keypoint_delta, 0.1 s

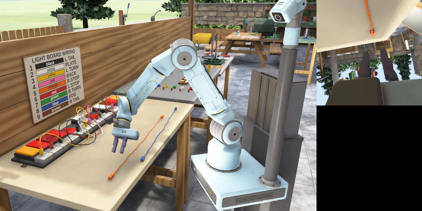R -170 538 997, -20 69 -70, 96 0 -28, 22. Base. Camera 1460, 0 33 94, 100 0 0

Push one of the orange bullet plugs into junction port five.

R502532481491491496490491493 B500500500
